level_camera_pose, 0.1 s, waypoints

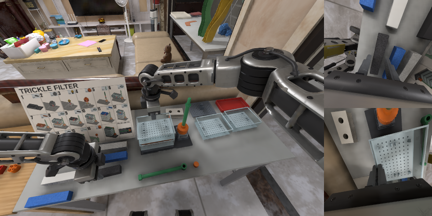R -39 428 341, 0 100 -1, 18 -1 -98, 3. L -239 506 136, 0 100 0, -22 0 98, 39. Base. Camera 1317, 0 74 68, 100 0 0
R490607335500600499518499402003 L440626284500600500478500598039 B500500500

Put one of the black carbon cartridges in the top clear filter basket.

R490610335500600499518499402000 L440631284 B499500500
